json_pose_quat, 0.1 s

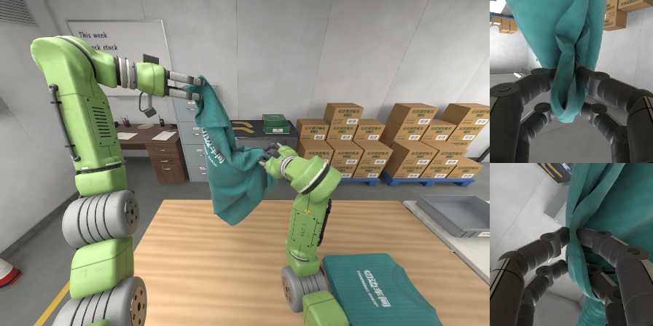R 609 -78 1384, 92 24 -32, -39 69 -61, 0, tips 19 -6 148, 18 10 148, -18 5 148, -18 -10 148. L 624 130 1593, 53 -80 -27, 83 55 0, 1, tips 19 9 144, 18 -8 143, -18 -9 144, -18 8 143. Base. Head 0 33. Camera 125 1 1670, 84 0 -55, 0 -100 0
{"right": {"position": [0.609, -0.078, 1.384], "rotation": [0.568, -0.372, 0.723, -0.126], "gripper": 0.000, "thumb": [0.019, -0.006, 0.148], "index": [0.018, 0.010, 0.148], "middle": [-0.018, 0.005, 0.148], "ring": [-0.018, -0.010, 0.148]}, "left": {"position": [0.624, 0.130, 1.593], "rotation": [0.534, 0.375, 0.701, -0.287], "gripper": 0.001, "thumb": [0.019, 0.009, 0.144], "index": [0.018, -0.008, 0.143], "middle": [-0.018, -0.009, 0.144], "ring": [-0.018, 0.008, 0.143]}, "base": [0.000, 0.000, 0.000], "head": [0.000, 0.575]}

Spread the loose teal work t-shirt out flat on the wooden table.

{"right": {"position": [0.605, -0.064, 1.361], "rotation": [0.583, -0.326, 0.740, -0.083], "thumb": [0.019, 0.025, 0.128], "index": [0.018, -0.032, 0.118], "middle": [-0.018, -0.037, 0.116], "ring": [-0.018, 0.031, 0.118]}, "left": {"position": [0.628, 0.116, 1.602], "rotation": [0.531, 0.392, 0.688, -0.303], "gripper": 0.000, "thumb": [0.018, -0.012, 0.132], "index": [0.018, 0.021, 0.125], "middle": [-0.018, 0.022, 0.125], "ring": [-0.018, -0.022, 0.124]}, "head": [0.000, 0.576]}
